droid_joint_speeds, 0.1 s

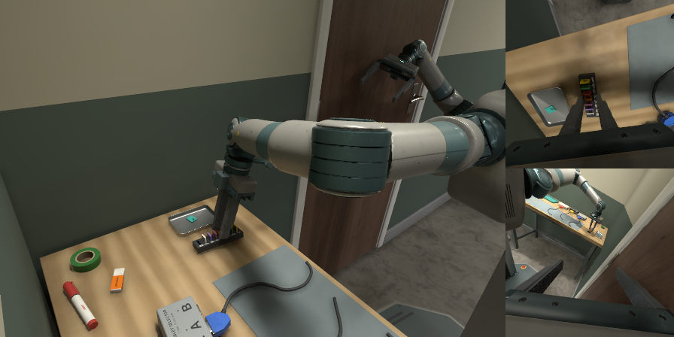R joints 67 30 -34 103 -65 85 -49, 543 -32 1135, -20 86 -48, 89 36 28, 128. L joints 52 109 -65 115 81 -78 105, 316 707 887, -1 25 -97, -100 -7 0, 30. Torso joints 632. Camera -292 967 1409, 77 -44 -46, -47 -88 4

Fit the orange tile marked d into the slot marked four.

[0.00, 0.00, 0.00, 0.00, 0.00, 0.00, 0.00, 0.00, 0.01, 0.01, 0.05, 0.00, 0.03, -0.05, -0.02, 0.77, 0.000]
